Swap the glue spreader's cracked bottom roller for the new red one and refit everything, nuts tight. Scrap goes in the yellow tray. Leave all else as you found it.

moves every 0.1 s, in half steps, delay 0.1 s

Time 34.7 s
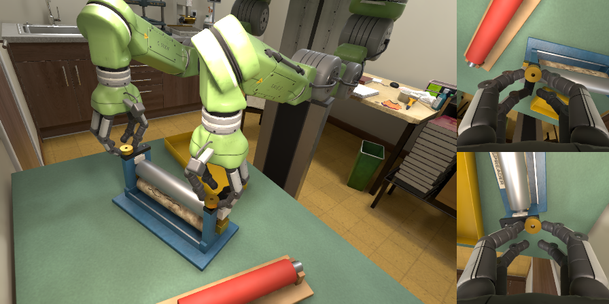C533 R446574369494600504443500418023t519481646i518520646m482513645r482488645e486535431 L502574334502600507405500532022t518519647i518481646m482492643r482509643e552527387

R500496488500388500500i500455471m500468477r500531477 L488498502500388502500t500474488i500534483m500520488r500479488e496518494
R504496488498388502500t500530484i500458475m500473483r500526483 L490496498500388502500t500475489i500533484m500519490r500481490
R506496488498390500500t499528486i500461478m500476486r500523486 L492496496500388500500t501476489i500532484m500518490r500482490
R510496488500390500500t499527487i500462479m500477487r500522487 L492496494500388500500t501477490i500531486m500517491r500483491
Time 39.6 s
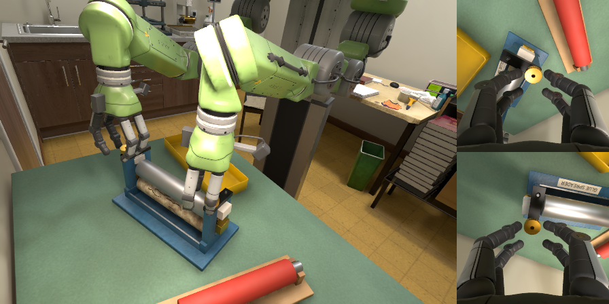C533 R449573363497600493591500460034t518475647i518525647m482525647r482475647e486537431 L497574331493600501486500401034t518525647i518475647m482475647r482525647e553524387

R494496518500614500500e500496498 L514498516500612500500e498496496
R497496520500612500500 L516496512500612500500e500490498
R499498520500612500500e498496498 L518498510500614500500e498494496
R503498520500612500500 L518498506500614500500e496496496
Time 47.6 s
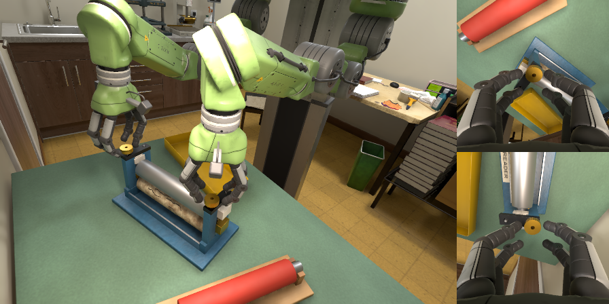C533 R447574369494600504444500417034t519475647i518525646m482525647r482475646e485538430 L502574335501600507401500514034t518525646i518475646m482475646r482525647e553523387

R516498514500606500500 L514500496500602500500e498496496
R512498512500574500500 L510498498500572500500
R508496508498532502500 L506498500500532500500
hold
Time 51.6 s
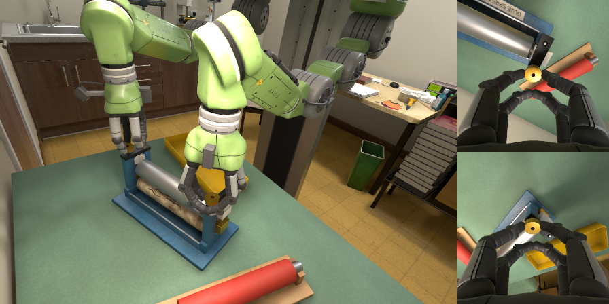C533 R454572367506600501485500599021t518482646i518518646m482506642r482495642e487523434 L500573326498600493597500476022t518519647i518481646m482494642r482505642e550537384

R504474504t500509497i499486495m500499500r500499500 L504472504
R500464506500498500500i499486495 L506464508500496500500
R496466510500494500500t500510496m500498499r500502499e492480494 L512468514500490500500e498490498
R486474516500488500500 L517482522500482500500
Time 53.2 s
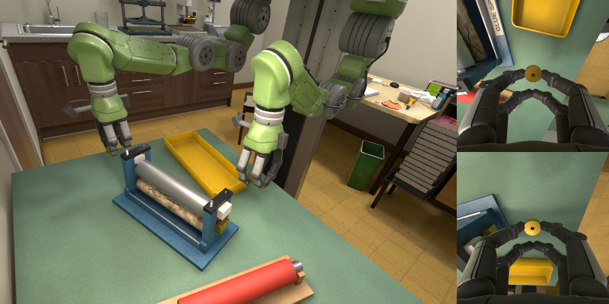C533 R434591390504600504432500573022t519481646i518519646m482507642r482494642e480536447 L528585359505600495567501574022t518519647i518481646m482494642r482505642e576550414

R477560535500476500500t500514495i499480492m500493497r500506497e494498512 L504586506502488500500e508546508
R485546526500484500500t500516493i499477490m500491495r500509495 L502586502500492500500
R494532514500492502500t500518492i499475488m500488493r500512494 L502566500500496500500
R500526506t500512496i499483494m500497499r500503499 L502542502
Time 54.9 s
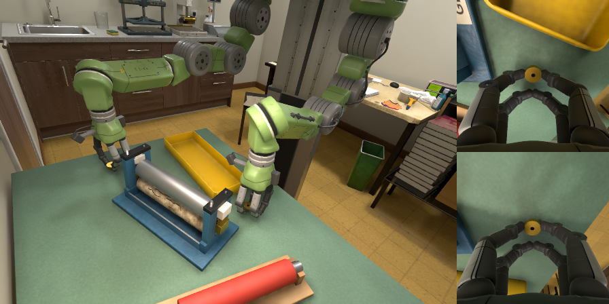C533 R428609398503600506419499558022t519481646i518518646m482507642r482493642e478540451 L529609360506600496558500581022t518519647i518482646m482494642r482505642e579564417

Rt500501500i500500501m500499500r500500501 Lt500501500i500501500m500501500r500499500
Rt500499500i500501500m500501500r500499500e498508498 Li500499500m500499500r500501500
Rt500499500i500501500m500502500r500498500 Lt500501500i500499500m500499500r500501500
R502498502t500498499i500502499m500503500r500497499 Lt500501500i500498500m500498500r500502500
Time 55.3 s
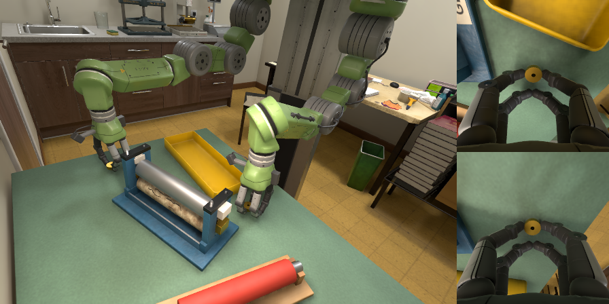C533 R428609398503600506419499558025t519480647i518520647m482507643r482492643e478540451 L530609360506600496558500581025t518521647i518480646m482493643r482506643e579564417

R502496502t500497500i500503500m500503500r500497500 Lt500502500i500498500m500497500r500503500
R502492502t500492500i500508500m500514502r500486502 L502488502t500508500i500491500m500487502r500515502
R504486502t500487500i500513500m500521503r500479504 L502472502t500514500i500486500m500479503r500522503
R504474502t500484500i500517500m500525503r500475504 L502452502500506500500t500517500i500483500m500475503r500526503
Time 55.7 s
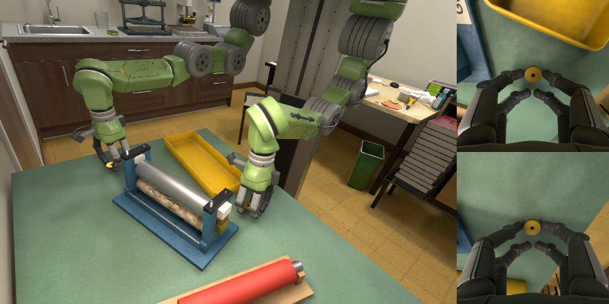C533 R428609398503600506419499558030t519477646i518522646m482510643r482489642e478540451 L530609360506600496558500581029t518523647i518478646m482490643r482509643e579564417

R504464502500502500500t500483500i500518500m500524502r500476502e498506498 L502432500500516500500t500517500i500482500m500476502r500524502
R502458500500506500500t500484500i500518500m500521501r500479501e496504498 L500422498502530500500t500517500i500482500m500478501r500522501e494468494
R504462500500510500500t500490500i500511500m500514500r500486500 L496424494504544500500t500510500i500488500m500485500r500515500
R506464494500516500500m500508500r500492500 L488436484506564500500i500495500
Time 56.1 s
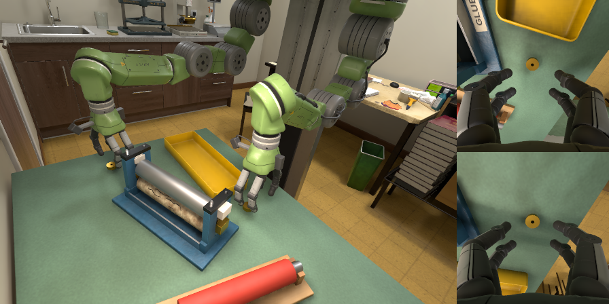C533 R428602398503600506420499560074t519454647i518544647m482542647r482458647e478541451 L530596360505600496568500574075t518546647i518455647m482459647r482541647e578557416

R512466486500524500500 L483452474506586500500i500499500
R516462482500532502500i500501500 L479468467506600500500
R521456479500542502500 L477474467504606500500m500499500
R525446473498550502500 L477476467504606502500
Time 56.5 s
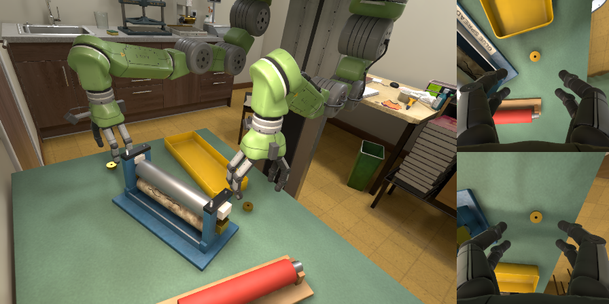C533 R430595395504600505431499572084t519450647i518549647m482549647r482451647e479538450 L526586355503600498597497524084t518550647i518450647m482451646r482549647e574546411

R527438469498558502500e502490488 L477476467504604502500e481446471
R529436467498564502500 L477476467504604504500e479454469
R533436463500568500500 L477476467502604504500e477474465
R535446465500568500500e509460474 L479480467502604504500e475488463
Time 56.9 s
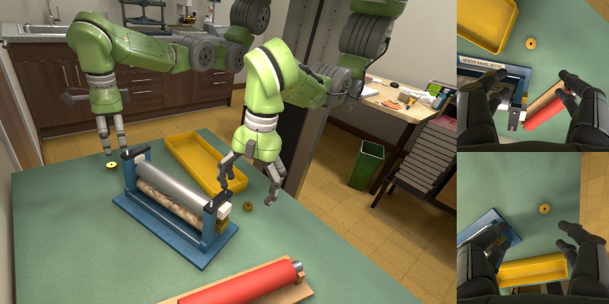C533 R435582388503600502467500594084t519450647i518550647m482550647r482450647e480535446 L520581348501600500586499449084t518550647i518450647m482450647r482549647e570536404

R537452465500570500500 L477476467500606504500e475484463
R539464467498570500500 L477476467500606506500e477476467
R541476471498566500500 L477478469500604506500
R537482475498558498500 L477474469498602506500
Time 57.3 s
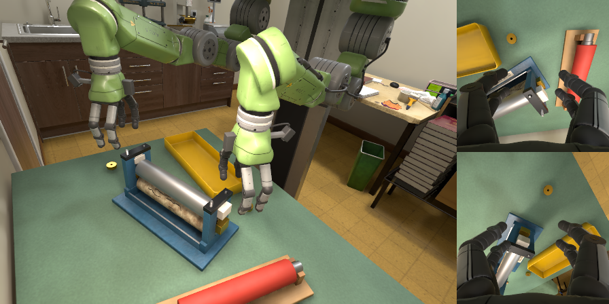C533 R442573380504600499517500599084t519450647i518550647m482550647r482450647e483530442 L515577340499600502526502404084t518550647i518450647m482450647r482549647e565532397

R535492481500550498500 L479476469498600506500
R526496487500538498500 L481480475498586506500
R518498490500526498500 L486484482498564506500
R510498496500516500500 L494490490498538504500
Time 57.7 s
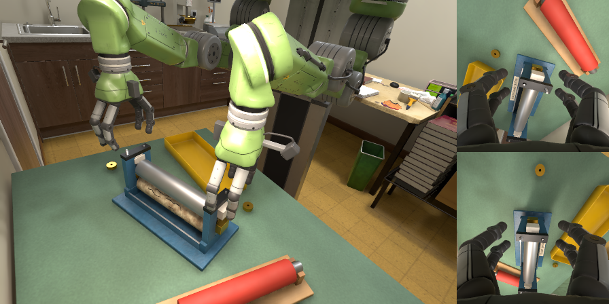C533 R449571375504600498552500585084t519450647i518550647m482550647r482450647e485531439 L509572334497600503457501410084t518550647i518450647m482450647r482549647e561522391

R506498502 L498494498498516502500
hold
L502498504
hold
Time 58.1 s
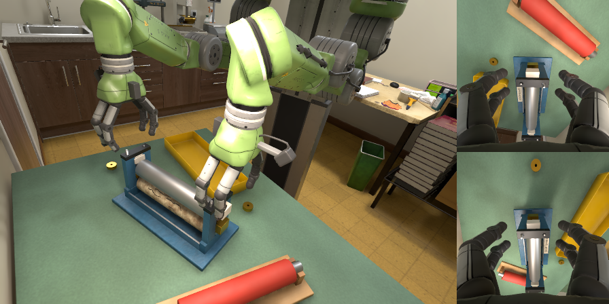C533 R450570374504600497558500581084t519450647i518550647m482550647r482450647e486532439 L508571332496600503442500419084t518550647i518450647m482450647r482549647e560520390

hold
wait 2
R502498504
L504498504
Re500488504 Le492548490
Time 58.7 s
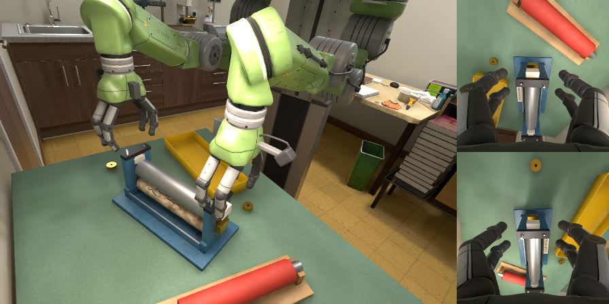C533 R450570374504600497558500582084t519450647i518550647m482550647r482450647e486532439 L508571332496600503442500418084t518550647i518450647m482450647r482549647e560520390

Re500490500 L502498504
hold
hold
R502516504 L502518504
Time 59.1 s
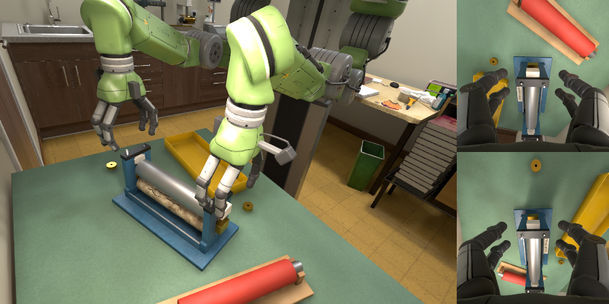C533 R450570374504600497558500582084t519450647i518550647m482550647r482450647e486530439 L508571332496600503442500418084t518550647i518450647m482450647r482549647e559526389

R502532504498500500500 L500532504
R504540504 L498540504
R502534502 L500534502
R502520502 L502520502
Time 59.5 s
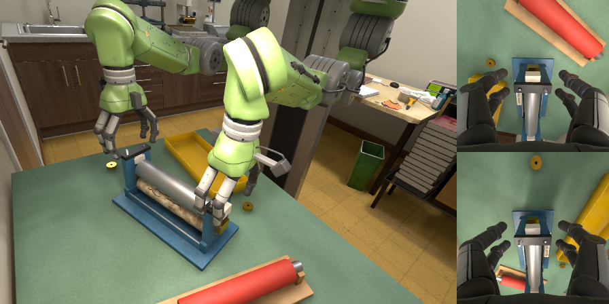C533 R450577374504600497558500582084t519450647i518550647m482550647r482450647e487535440 L508578333496600503442500418084t518550647i518450647m482450647r482549647e559530389

hold
hold
L502498504
Lm500509500r500492500
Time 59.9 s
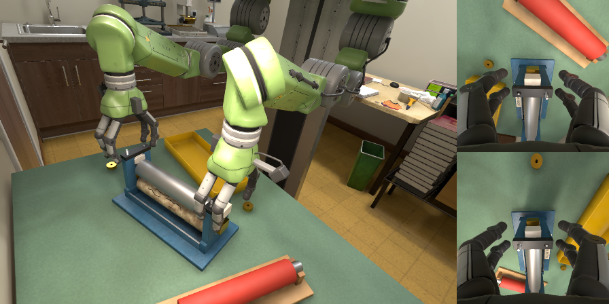C533 R450579374504600497558501582084t519450647i518550647m482550647r482450647e487537440 L508579333496600503442500418084t518550647i518450647m482450647r482549647e559532389

Lm500519501r500481501
Lm500517501
Lm500516501r500483501
Lm500518500r500481499
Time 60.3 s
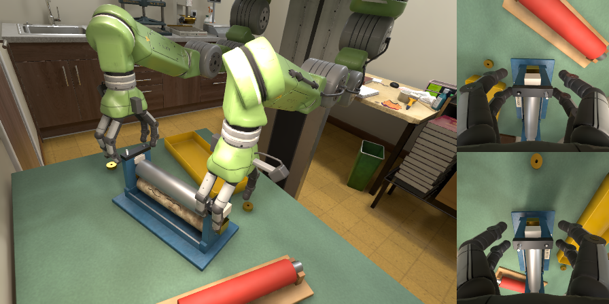C533 R450579374504600497558501582084t519450647i518550647m482550647r482450647e487537440 L508579333496600503442500418084t518550647i518450647m482458648r482542648e559532389

Lm500518499
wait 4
Rm500482500r500518500
Rm500482501r500518501
Rm500483501r500517501
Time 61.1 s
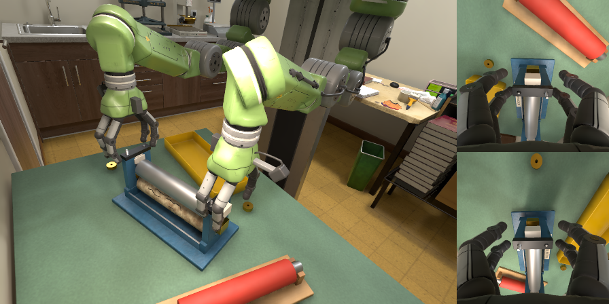C533 R450579374504600497558501582084t519450647i518550647m482546647r482454647e487537440 L508579333495600503442500418085t518551647i518450647m482458649r482541649e559532389

Rm500483500r500517500
Rm500482499r500518499
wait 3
Rr500518498
hold
hold
R502484502 L502482502
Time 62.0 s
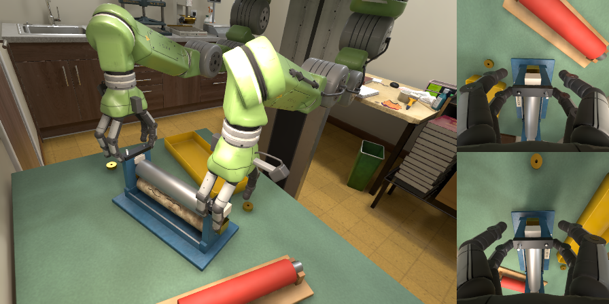C533 R450578374504600496558501582084t519450647i518550647m482541648r482458649e487537440 L508579333495600503442500418085t518551647i518450647m482458649r482541649e559532389

R502468502 L502464502
R502454502500500500500 L504450504
R500450506 L508450510
R494470514 L515462520
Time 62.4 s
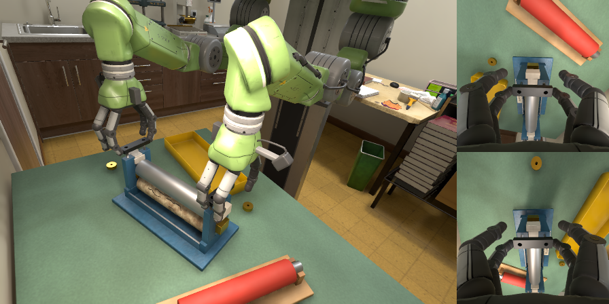C533 R450573374504600497558500582084t519450647i518550647m482541649r482458649e486533439 L508573333496600503442500418085t518550647i518450647m482458649r482541649e559528389

R485498520 L527482533
R473528527 L541496551
R461542533 L550502565
R451562545 L552518569
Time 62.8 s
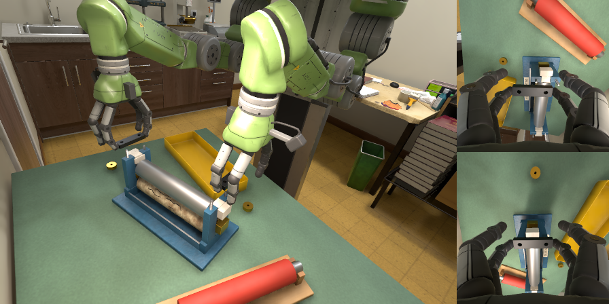C533 R445574378504600497558500582084t519450647i518550647m482541649r482458649e485532441 L514569341495600502442499418085t518550647i518450647m482458649r482541649e564528395

R443572553e477536531 L550536565
R438580556e477534537 L541556553
R438578556 L531574541
R443574553 L527598535
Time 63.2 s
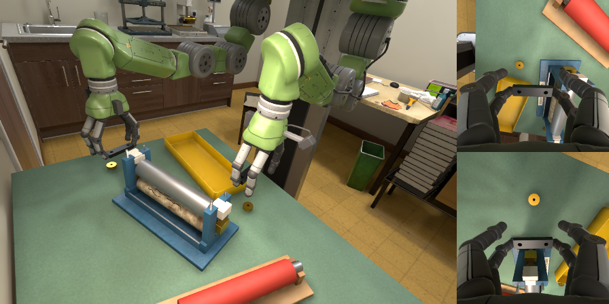C533 R433590389504600497558500582084t519450647i518550647m482541649r482458649e480540448 L524578353495600502442499418084t518550647i518450647m482458649r482541649e574537407

R449562543498500502500 L525608531
R463552535 L525606529
R477536523 L521588527502500500500
R490528512 L516564516
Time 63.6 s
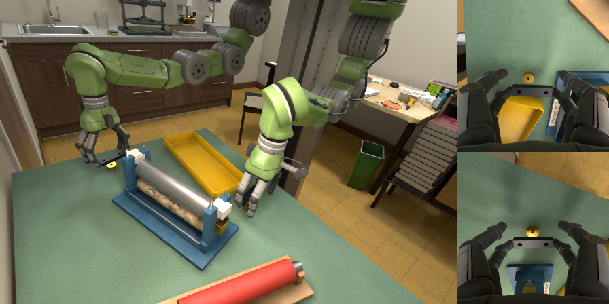C533 R423603397504600496558501582084t519450647i518550647m482541649r482458649e476548453 L529599359496600503442500418084t518550647i518450647m482458649r482541649e580553414

R498524506 L508544508
R502514502 L504522502
hold
hold
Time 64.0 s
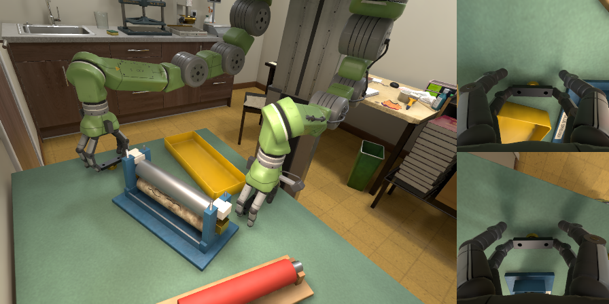C533 R422607398504600496558501582084t519450647i518550647m482541649r482458649e475550454 L530607360496600503442500418084t518550647i518450647m482458649r482541649e582559416

hold
R502500502m500491500r500509500 Lm500509500r500491500
Rm500500501r500501500 Lm500500501r500499500
Rt500499500i500501500m500501500r500499500 Lt500501500i500499500m500499500r500501500
Rt500498500i500502500m500501500r500498500 Lt500502500i500498500m500499500r500502500
Rt500497500i500503500m500502500r500498500 Lt500503500i500497500m500498500r500502500
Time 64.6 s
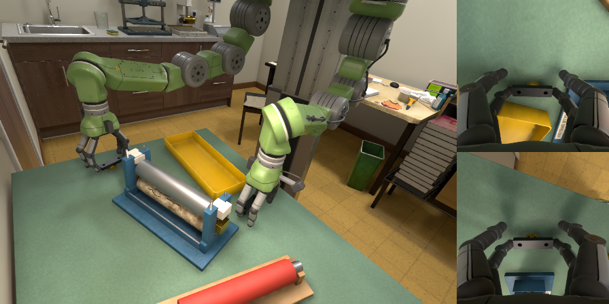C533 R422607398504600496558501582084t519450647i518550647m482543649r482457649e475550454 L530607360496600504442500418085t518551647i518450647m482456649r482542649e582559416

R502494502t500496500i500504500m500503500r500497500 L502496502t500504500i500496500m500498500r500503500
R502480502t500498500m500503500r500497500 L502482502t500502500i500498500m500498500
R502468502i500501500m500507499r500493499 L502470502t500500499i500501500m500494499r500507499
R502464502t500501500i500499500m500506498 L502464500t500498500i500501500m500494498r500507498
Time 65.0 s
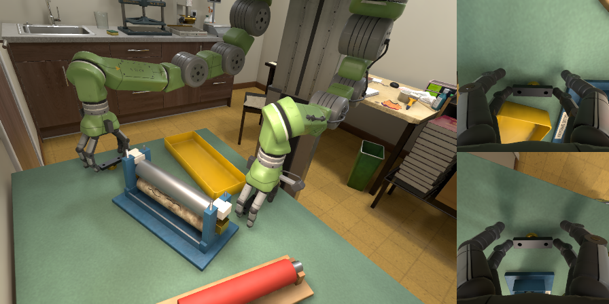C533 R422606398504600496558501582092t519446647i518553647m482545649r482454649e475550454 L530606360496600504442500418092t518554647i518447647m482455649r482545649e582558416

R502466500m500505498r500495499 L502466500m500495498
R502478500t500501500r500498499 L500478500
Rt500501500r500499499 Lm500498499
hold
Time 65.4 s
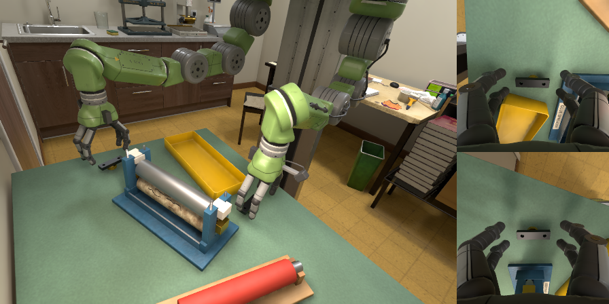C533 R422600398504600496558501582090t519447647i518553647m482551647r482449648e475547454 L530600360495600503442500418089t518553647i518448647m482449647r482551647e581555416

hold
R510492496t500506500i500495500m500495500r500504500 L500488486t500493500i500505500m500505500r500496500
R518482490t500512500i500489500m500490500r500510500 L499476464500500502500t500487500i500511500m500510500r500490500
R527472481500500498500t500511500i500489500m500489500r500511500 L494460436i500511500m500511500r500489500
